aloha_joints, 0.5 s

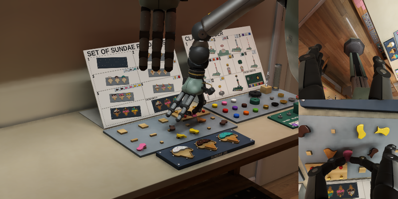R joints 36 91 -77 91 -46 4 46, 323 -599 55, 6 7 -100, 71 70 9, 8, tips 0 -15 129, 23 95 136, 0 11 131, -23 100 132. L joints 153 32 -127 114 -72 47 -108, 448 185 507, 0 0 -100, 0 -100 0, 126, tips 0 76 145, 23 -74 147, 0 -74 147, -23 -74 147. Torso joints 811. Base. Camera 434 1120 765, 3 -93 -36, -100 -4 4
[2.662, 0.553, -2.215, 1.984, -1.251, 0.818, -1.878, 1.00, 0.000, 0.076, 0.145, 0.023, -0.074, 0.147, 0.000, -0.074, 0.147, -0.023, -0.074, 0.147, 0.624, 1.583, -1.337, 1.588, -0.799, 0.064, 0.803, 0.06, 0.000, -0.015, 0.129, 0.023, 0.095, 0.136, 0.000, 0.011, 0.131, -0.023, 0.100, 0.132, 0.811, 0.000, 0.000, 0.000]

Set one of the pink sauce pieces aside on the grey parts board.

[2.665, 0.556, -2.213, 1.989, -1.251, 0.818, -1.876, 1.00, 0.000, 0.076, 0.145, 0.023, -0.074, 0.147, 0.000, -0.074, 0.147, -0.023, -0.074, 0.147, 0.894, 1.279, -1.382, 1.108, -1.018, 0.104, 0.627, 0.04, 0.000, -0.014, 0.128, 0.023, 0.099, 0.131, 0.000, 0.009, 0.130, -0.023, 0.100, 0.132, 0.811, 0.000, 0.000, 0.000]
